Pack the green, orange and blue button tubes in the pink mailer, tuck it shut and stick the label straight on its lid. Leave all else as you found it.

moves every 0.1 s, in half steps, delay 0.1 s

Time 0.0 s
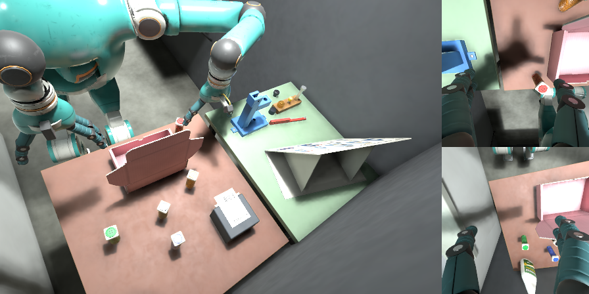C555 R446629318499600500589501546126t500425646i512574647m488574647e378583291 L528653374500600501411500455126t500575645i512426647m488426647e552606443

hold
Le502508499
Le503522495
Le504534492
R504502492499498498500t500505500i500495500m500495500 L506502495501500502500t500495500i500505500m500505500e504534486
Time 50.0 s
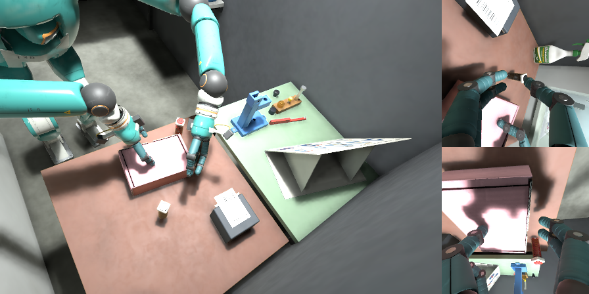C555 R482667346538592509456509589085t500444645i512547647m488547647e390601323 L520654327492562422470424442028t500523646i512478647m488478646e506607443

Rt500513501 L539516522488464508500
Rt500513500 L537524519491464508500
R497512505t500513500 L527522511491470508500e498474501
Rt500512500 L519522504491476505500e500498500
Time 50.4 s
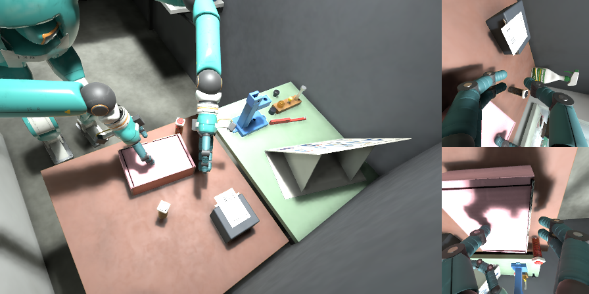C555 R482666346538592509456510589080t500450645i512547647m488547647e389601323 L529657331511556418488418443028t500523646i512478647m488478646e507603449

Rt500510500 L516524500494478505500e502530506
L519526494492474506500e504566507
L525528489488468508500
L530530485488462508500
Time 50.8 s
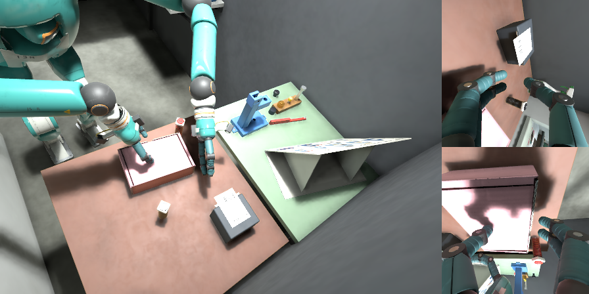C555 R482666346539592509456510589077t500453645i512547647m488547647e389601323 L532662331523551417502415448028t500523646i512478647m488478646e508608450

L530526480487462506500
L529522475487462506500
Rt500507501 L528520474488464508500
L519512482491474505500
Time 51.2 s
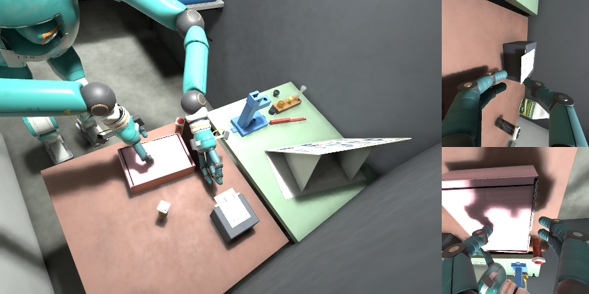C555 R482666346539592509456510589077t500453645i512547647m488547647e389601323 L539667327543546422519411459028t500523646i512478647m488478646e505625446

L506506492
hold
hold
R497496505i500499500m500499500 L509502482t500498500i500502500m500501500
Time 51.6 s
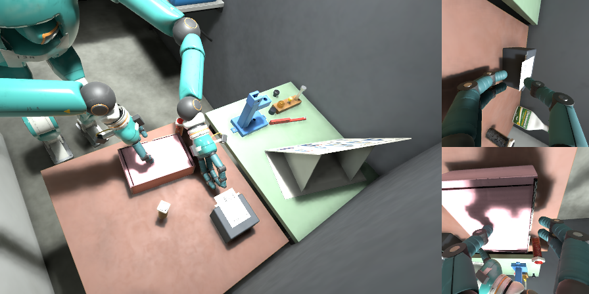C555 R482666346539592509456510589077t500453646i512547647m488547647e389601323 L540668325549544424524410463028t500523646i512478647m488478646e503630442

R497480505t500507500i500495500m500495500 L516500466t500495500i500505500m500504500
R497464500508508504500 L516498460t500495500e484490453
R498458494511518504500t500504499i500495500m500495500 L517498467t500495500i500505500m500504500e485488458
R498470491514526504500t500504500i500495500m500495500 L512498480t500495500i500505500m500504500
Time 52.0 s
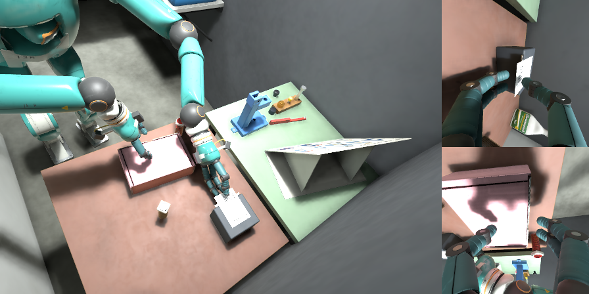C555 R482661346537592510459506591066t500460646i512543647m488543647e389599323 L543668319548544424524410463020t500519646i512482647m488481646e501630436

R497484490515530506500t500505500i500495500m500495500 Lt500495500i500505500m500504500
R497490490515532506500t500505500i500495500m500495500 Lt500495500i500505500m500504500
R497492490515532506500t500505500i500495500m500495500 Lt500495500i500505500m500504500
R497492490515532506500t500505500i500495500m500495500 Lt500495500i500505500m500504500
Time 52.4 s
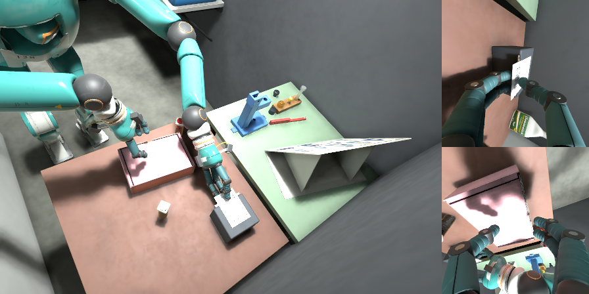C555 R481657344536592512481494598056t500465646i512538647m488538647e388597322 L544668317548544424524410463009t500513646i512488647m488485646e499629433

R497492490515532506500t500505500i500495500m500495500e496492498 Lt500495500i500505500m500504500
R497492490515532506500t500505500i500495500m500495500e493488498 Lt500495500i500505500m500504500
R495492488515532506500t500505500i500495500m500495500 Lt500496500i500505500m500504500
R495494488515532506500t500505500i500495500m500495500 Lt500500499i500501500m500504501
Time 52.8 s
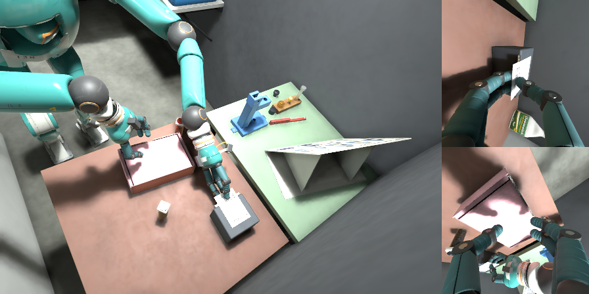C555 R480656342536592514505483598044t500471646i512532647m488532647e387596322 L544668317548544424524410463000t500508646i512492647m488489646e499629433

R497492487517532504500t500505500i500495500m500495500 L500498500t500500499m500504500
R497492490517532504500t500505500i500494500m500495500 L498486501m500505500
R497492490515532506500t500505500i500494500m500495500 L498470504t500495499i500504499m500502499
R497492490515532506500t500505500i500494500m500495500 L495454507t500491497i500507497m500504498
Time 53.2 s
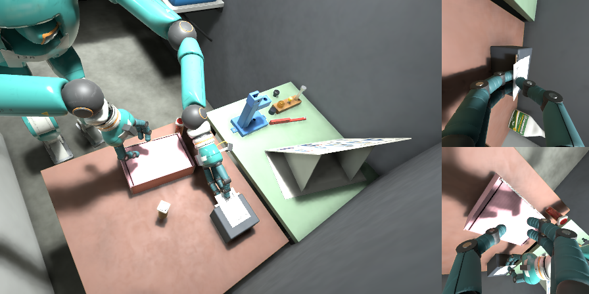C555 R479654339536592517530472591033t500477646i512526647m488527647e385596320 L544666317548544424523410463000t500509646i512493647m488493647e500628433

R495492488515532506500t500505500i500494500m500495500 L495442507t500488495i500510496m500506497
R495492488515532506500t500505500i500494500m500495500e492492496 L495440507m500507496
R495492488515532506500t500505500i500494500m500495500e496488498 L495446507t500489495i500510496m500508496
R497492490515532506500t500505500i500494500m500495500 L497466505i500509496
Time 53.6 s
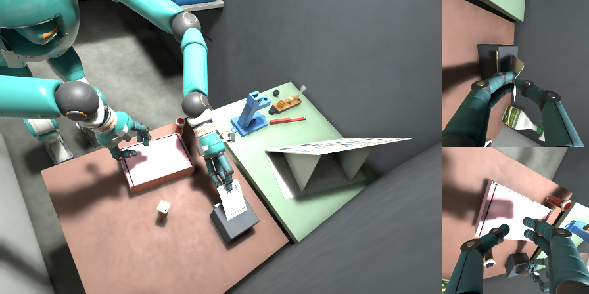C555 R478652337537591518552464577021t500483646i512519647m488521647e384595320 L543655319549544424524410463000t500506645i512494647m488493646e502623436

R497492490514532504500t500505500i500494500m500495500 L498488501
R497494490515532506500t500505500i500494500m500495500
R497492490515532506500t500505500i500494500m500495500
R498490488515532506500t500505500i500494500m500494500
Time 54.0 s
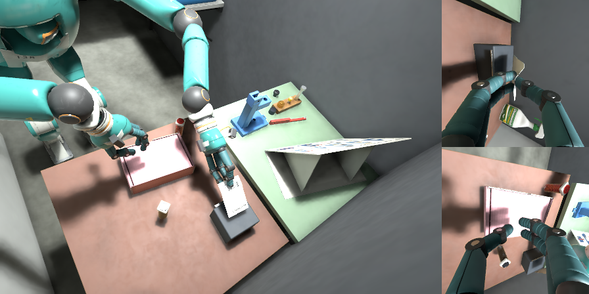C555 R478651335538590519570458558009t500489646i512513647m488516647e382594319 L543652319549544424524410463000t500506645i512494647m488493646e503620437

R497492490514530504500t500505500i500494500m500494500
R498496494510520502500t500504500i500494500m500494500
Rm500494500
R500500500500500500500m500494500
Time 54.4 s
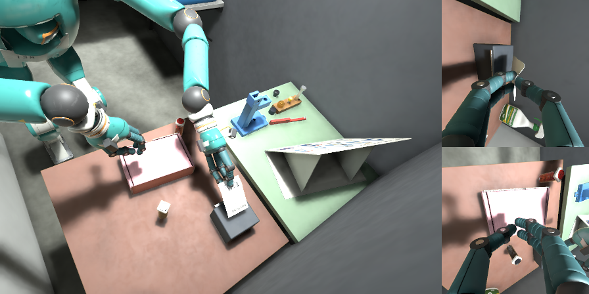C555 R477649333540590520580456541000t500494646i512506647m488509647e380593318 L543651319549544424524410463000t500506645i512494647m488493646e503620437

Rt500504499i500497499m500497499
Rt500505498i500495498m500497498
Rt500506497m500497498
Rt500504498i500496498m500498499
Rt500501499i500498499m500499500
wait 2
Rt500502499
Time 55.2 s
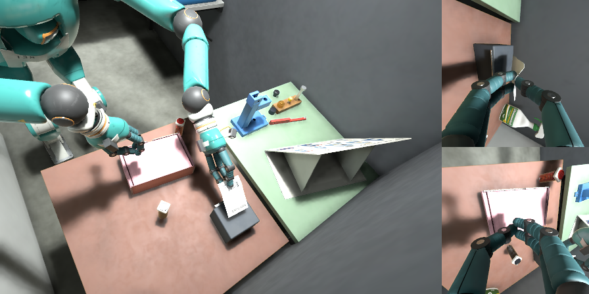C555 R477649333539590520580456541000t500495645i512504647m488505646e380593318 L543652319549544424524410463000t500506645i512494647m488493646e503620437

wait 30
L492486506502516499500
L482474513503532497500e517456535
L474470519504538499500
L470480520503540500500
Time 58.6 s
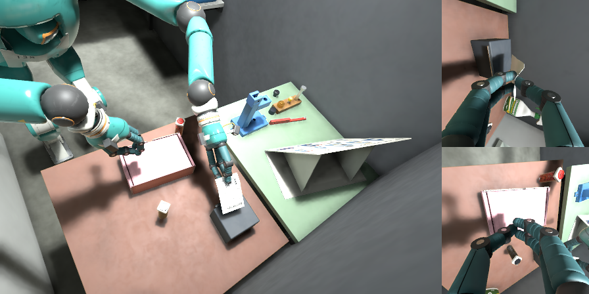C555 R477649333539590520580456541000t500495645i512504647m488505646e380593318 L540648321537545419517411459000t500506645i512494647m488493646e505616440

L468486521503538500500
L471490522504536499500m500507498e508486528
L468494521504538499500
L464498523504540499500
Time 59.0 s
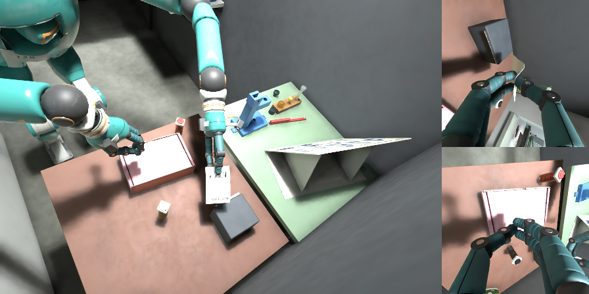C555 R477649333540590520580456541000t500495645i512504647m488505646e380593318 L533645325514547413505412453000t500506645i512494647m488492647e507609447

L463498521502540499500
L463500521502540499500
L463502521504540499500
L461502519504540499500
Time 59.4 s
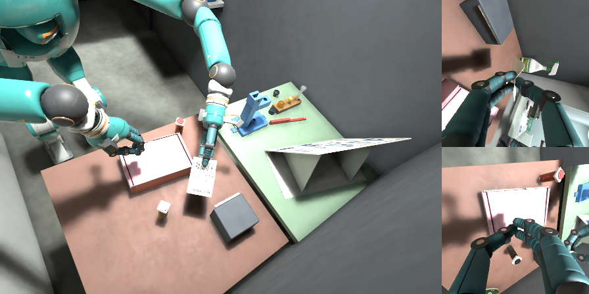C555 R477649333539590520580456541000t500495645i512504647m488505646e380593318 L525645330489549414490413452000t500506645i512494647m488493647e508615451

L461504519502540499500
L464508520502540499500
L464510520503540497500
L463510518504540499500
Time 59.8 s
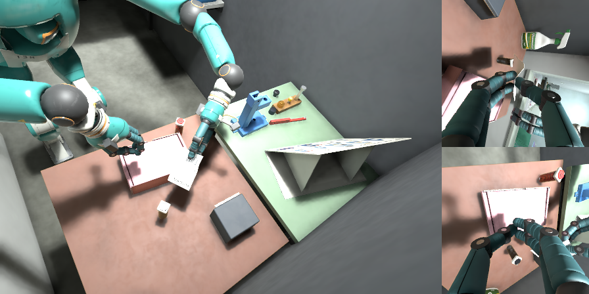C555 R477649333539590520580456541000t500495645i512504647m488505646e380593318 L516646334465551422476414455000t500506645i512494647m488493647e507619449

L463508518504540499500
L462510517504540499500
L462512517503538497500
L462512517503538497500
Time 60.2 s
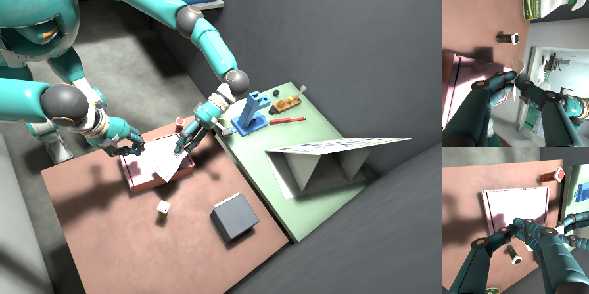C555 R477649333539590520580456541000t500495645i512504647m488505646e380593318 L508648339444554437463416461000t500506645i512494647m488493647e505620442

L462514517504538499500
L460514515504538499500m500508496
L472522513504532499500
L485532510502522499500
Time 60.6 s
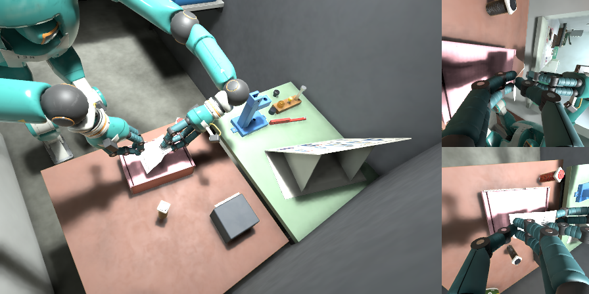C555 R477649333539590520580456541000t500495645i512504647m488505646e380593318 L499652343429555456453417471000t500506645i512494647m488493647e501620433

L501536510502510499500
L512532511
L520528512500500500500
L522528510
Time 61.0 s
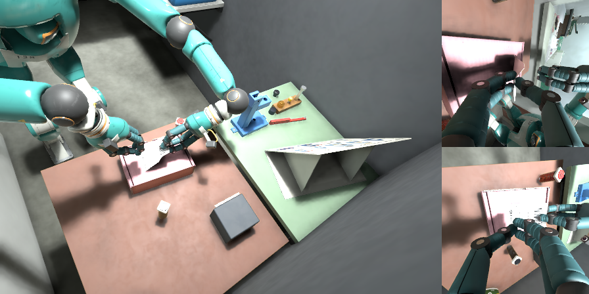C555 R477649333539590520580456541000t500495645i512504647m488505646e380593318 L500658345427556462450417474000t500506645i512494647m488493646e498622428

L515520506
hold
L500500500
hold
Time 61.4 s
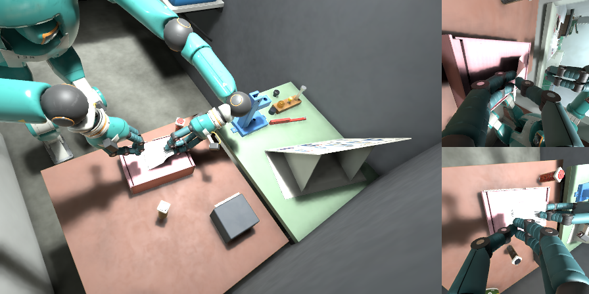C555 R477649333539590520580456541000t500495645i512504647m488505646e380593318 L502662346427556461450417474000t500506645i512494647m488493646e497622425

hold
hold
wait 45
R515528506 L500500500500498500500
R532554513e534524516 L498500501
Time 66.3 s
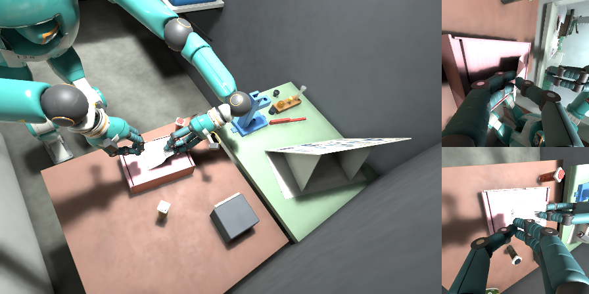C555 R477649333540590520580456541000t500495645i512504647m488505646e380593318 L502662346427556461450417474000t500506645i512494647m488493646e497622426

R534562516e540526519 L500500503500498500500
R527552511500500500500
R514540507 Lt500488494i500508497m500507497
R504526502500500500500
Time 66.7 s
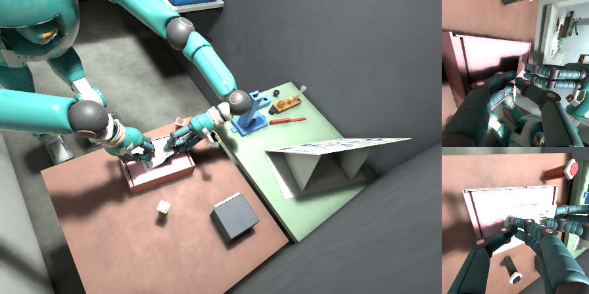C555 R484662336539590520580456541000t500495645i512504647m488505646e387599321 L502662347427556460451417473000t500506645i512494647m488493646e498623428

R502520499
R502518499
R500512500i500497499
Rt500505498i500494497m500496498
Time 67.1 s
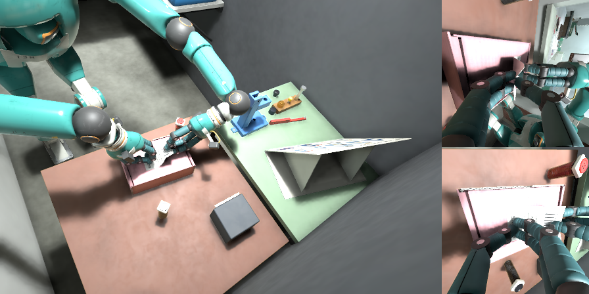C555 R484665336539590520580456541000t500497644i512505647m488506647e388602322 L502661346427556460451417473000t500506645i512494647m488493647e498623428

Rt500508497i500491496m500493497
hold
Rt500507497
Rt500504498i500493497m500495498
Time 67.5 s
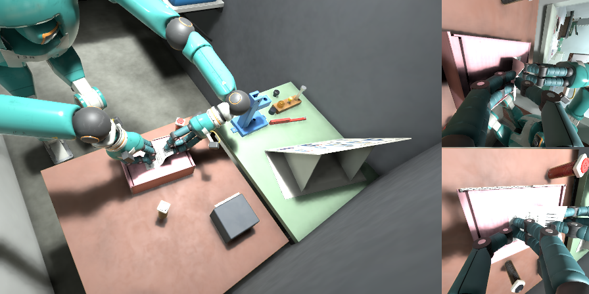C555 R484665336539590520580456541000t500499644i512504647m488505646e388602322 L502662347427556460451417473000t500506645i512494647m488493647e498623428

Rt500503498i500494498m500496498 L502502499
L503502497
Rt500504498i500494497m500495498
Rt500505497i500493496m500494497 L502500499i500510496
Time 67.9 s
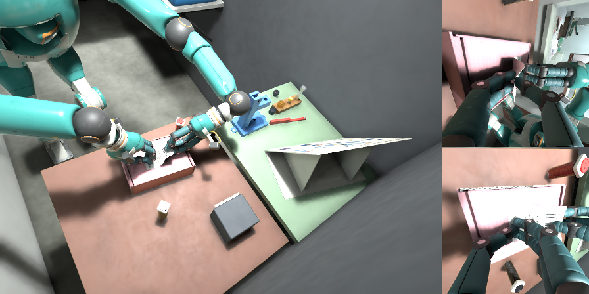C555 R484665336539590520580456541000t500498644i512504647m488505646e388602322 L502662346427556460451417473000t500506645i512494647m488493647e498623427

hold
Rt500506496
Rt500499500i500498499m500499500 Lt500494498i500505498m500504499
R500508500t500498501i500499500m500501500 Lt500499500i500500499m500501500
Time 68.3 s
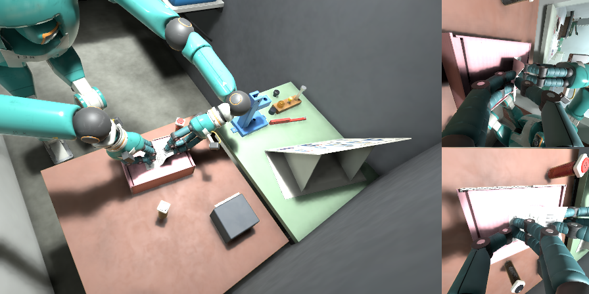C555 R484666336539590520580456541000t500499643i512504646m488505646e388602322 L502662346427556461451417473000t500506645i512494647m488493647e498623427

Rt500498501 L500498500t500502500i500498500m500498500
Rt500502499i500496498m500497498 Lt500503500i500497500m500497500
Rt500505497i500492496m500493497 Lt500504500i500496500m500496500
Lt500508500i500490500m500492500
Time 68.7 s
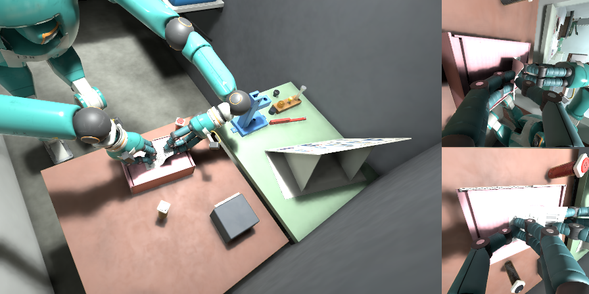C555 R484666336539590520580456541000t500498643i512505646m488506646e388602322 L502661346427556460451417474000t500508646i512492647m488490647e498623427

Ri500493497 L503500500t500510500i500487499m500490500
Rt500505498 L504500502i500487499m500493500
L508500509m500496500
R497506500i500493497 L517498520503500497500i500495499m500499499
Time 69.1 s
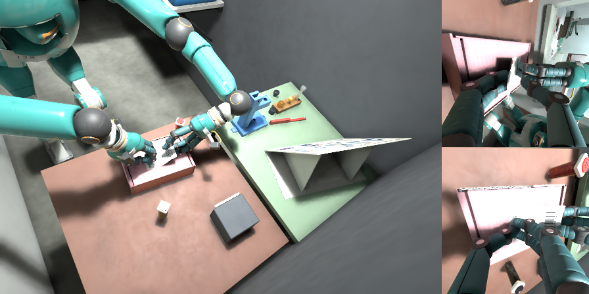C555 R484666336540590520579456541000t500499642i512504646m488505645e388602322 L502661347427556460451417473021t500518646i512480646m488480647e498623427

Rt500505498i500492497 L520498536505500493500i500502500
Rm500493498 L518498553505502488500i500504501
Rt500506498 L513502552507502486500
L504508533506502492500i500503500m500502500
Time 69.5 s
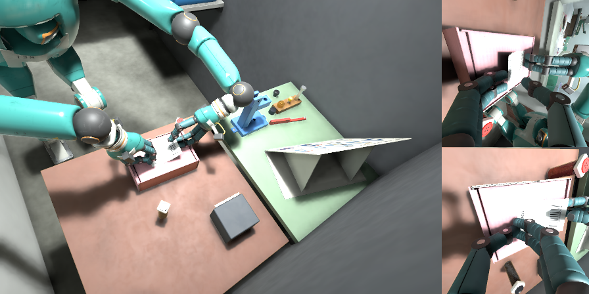C555 R484666336540590520579456541000t500499642i512504646m488505646e388602322 L506661355431562463445421471022t500519646i512480647m488480646e502622435

L502516514503502497500
L501518504
Rm500493497 L500514500
hold
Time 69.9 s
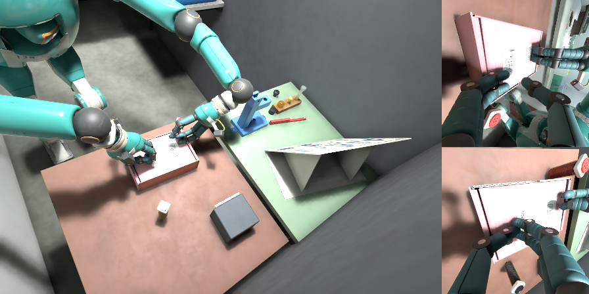C555 R484666336540590520579456541000t500500643i512504646m488505646e388602322 L507664358432564464443423470018t500519646i512483646m488483646e504622440

Lm500498501
Li500498501m500497501
Li500497501
R501502502 L500502500m500496501
R508494504 L501494502500500500500i500496501
R516492510 L507490505502496499500m500495502
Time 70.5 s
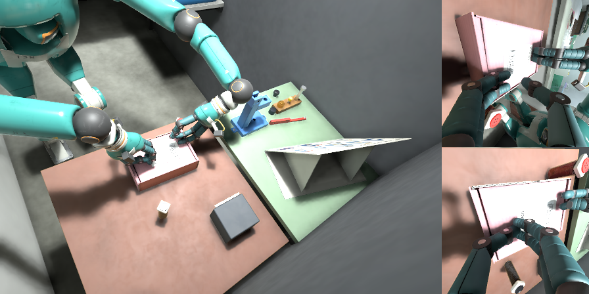C555 R484666336539590520580456541000t500500643i512504646m488505646e388602322 L507664358432564465443424470018t500519646i512484646m488484646e504622440

R524494513t500505498m500494498 L515492508503492495500i500498500m500497501
R520502512i500493497 L516500510503492495500i500501500m500501500
R511508507t500505498m500495498 L508506506502494496500
R507510502t500504498i500494498m500496498 L503510500
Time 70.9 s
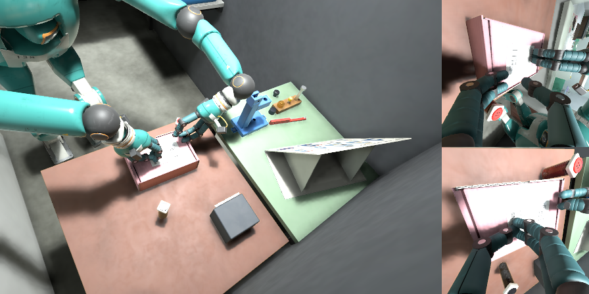C555 R489665338539590520580456542000t500499644i512504646m488505646e393603325 L509663360436567463442426466021t500519646i512481647m488480647e505621443

R510510505t500503499i500495498 L500512500
R516512510t500501499i500496498m500498498 L500512500
R524512513501500502500t500499500i500496498m500498499 L500508500
R530512517t500502499i500494497m500496498
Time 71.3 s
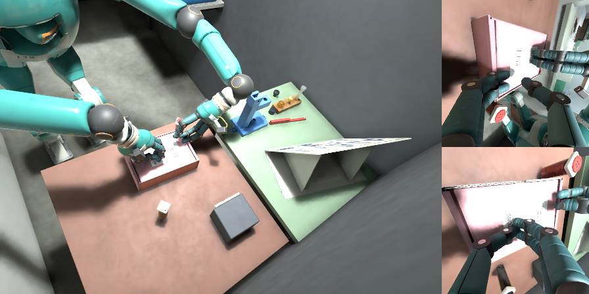C555 R491665339540590520579456541000t500500643i512505647m488506646e395604327 L509664360437568462442426466018t500519646i512483647m488483647e505622444

R531512518t500506498i500491496m500492497 Li500498500m500498500
R533512517 Lm500497500
R534512518m500493497 Li500497500
R532512520t500505498 Lm500496501
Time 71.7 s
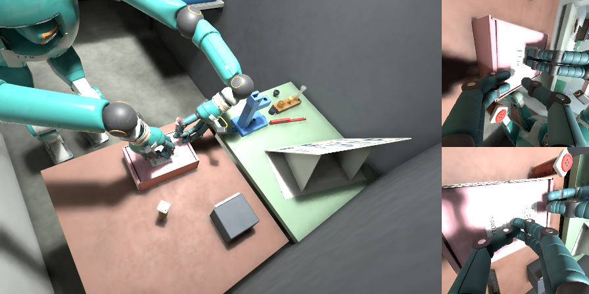C555 R497665342540590520580456541000t500500643i512504646m488505646e401606333 L509664360437568462441427465018t500519646i512484646m488484646e505622444

R532514520t500504498i500492497m500495498 Li500496501
R527514516i500493497
R516514513i500492497m500494498 Li500496501m500496501
R501514507t500505498e503498503
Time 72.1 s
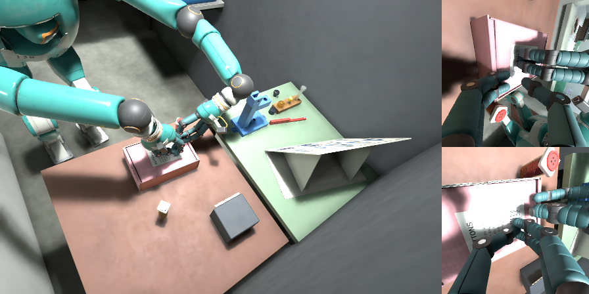C555 R503665345540590520579455541000t500500643i512504646m488505646e407608340 L509664360437568462441427465018t500519646i512483646m488483646e505622444

R483512501 Lm500495502
R470512502 Li500496502
R463512505t500503499i500493497m500495498 Li500495502
R463510505t500502499i500494497
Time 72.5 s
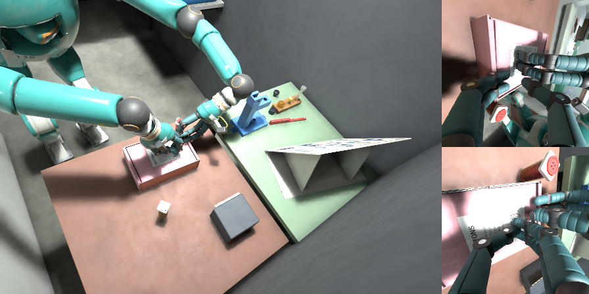C555 R502665346540589520579455541000t500500643i512505647m488506646e405606337 L509664360437568462442427465019t500519646i512483646m488483646e505622444

R463510500m500496498
R464510491
R464508486t500503499i500493497m500494498
R465508483t500503498i500492496m500493497
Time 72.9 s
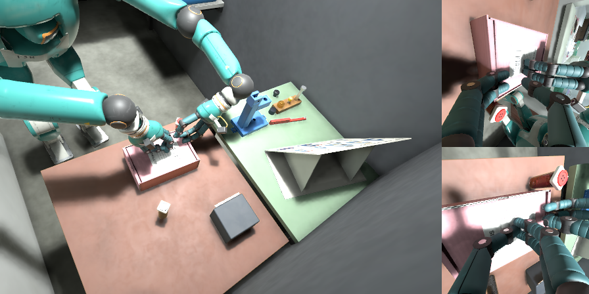C555 R495666347540589520579455541000t500500643i512505647m488506646e398604330 L509664360437568462441427465019t500519646i512482647m488482647e505622444

R465508480e472486476
R471508485i500493497m500494498e480490483
R484508490t500505498i500491497m500493497 Lm500495501
Rm500493497
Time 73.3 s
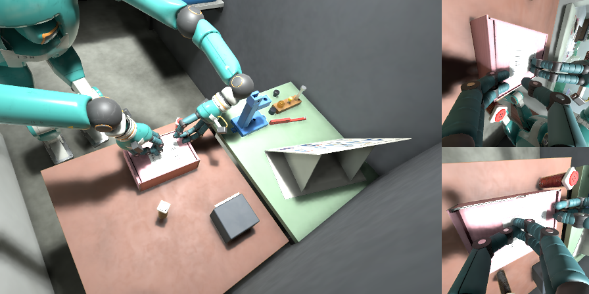C555 R488666343540590520579455541000t500500643i512504646m488506646e392601325 L509664360437568462441427465019t500519646i512482647m488482647e505622444

hold
Rt500503499i500493497m500495498
R496492498t500500499i500495497m500497498 L500494500t500505500i500490500m500490500
R492466496498500501500t500490501i500505499m500505500 L500466503i500489500m500489500
R475444492t500480502i500515500m500514501 L500436516500500500500m500490500
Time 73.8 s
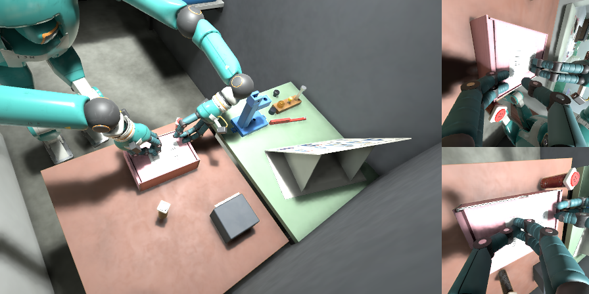C555 R487665343539590520580456541000t500499643i512504647m488505646e392601324 L509664360437568463442427465022t500520646i512480647m488480647e505621444

R445444484t500478502i500518500m500517501 L500420534i500500499m500500499e515456540
R424452475i500515501 L502418548i500504500m500504500
R418458475e419462463 L501420554
R417460476 L502438543i500503500
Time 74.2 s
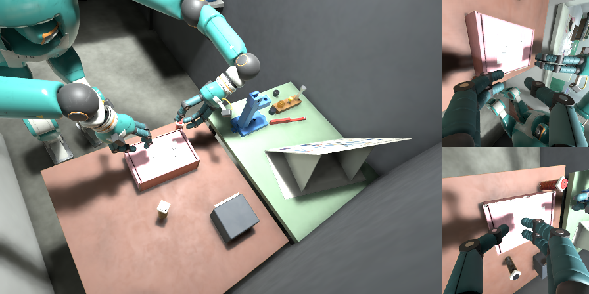C555 R476654340539590520580456541024t500479645i512519646m488520647e381594318 L510648366437568462441427465033t500524646i512474647m488474647e508613452

R417460476 L501472520m500502500
R416462474m500501500 L498496504
R416460474
R436470480498498501500e438480492
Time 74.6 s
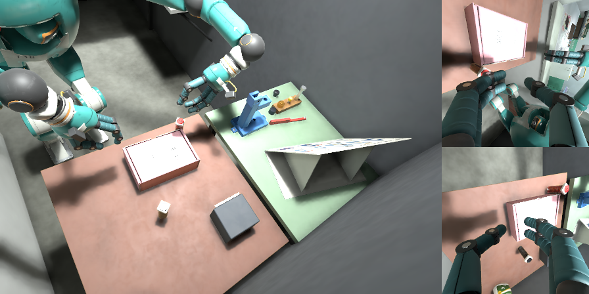C555 R458646335539590520580456541029t500476645i512523647m488523647e362588312 L510640372437568462442427465030t500524646i512477647m488477647e509610457

R471486490
hold
hold
hold
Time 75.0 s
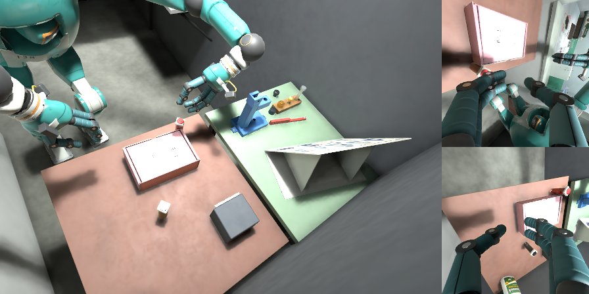C555 R450642333539590520580456542030t500476645i512523647m488523647e354585311 L510640372437568462442427465030t500524646i512477647m488477647e509610457

hold
hold
hold
hold
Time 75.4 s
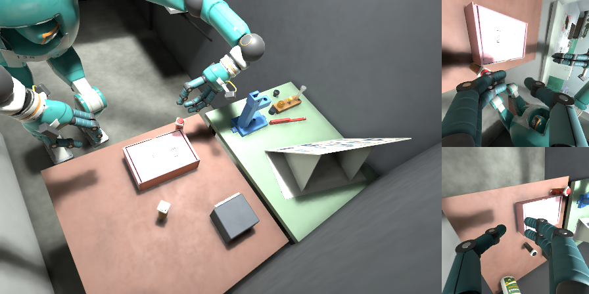C555 R450642333539590520580456542030t500476645i512523647m488523647e354585311 L510640372437568463442427465030t500524646i512477647m488477647e509610457

hold
hold
hold
hold
